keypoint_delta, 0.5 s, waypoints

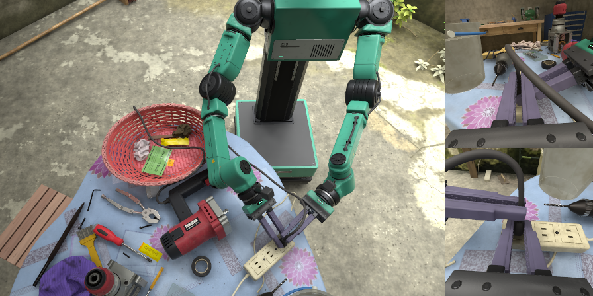R 165 891 240, 55 49 -68, -77 -2 -64, 15. L 173 853 242, -73 7 -68, -68 -1 73, 6. Camera 936, 0 86 51, 100 0 0

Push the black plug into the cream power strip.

R501510499485507493509507513 L499503498505500496497500505
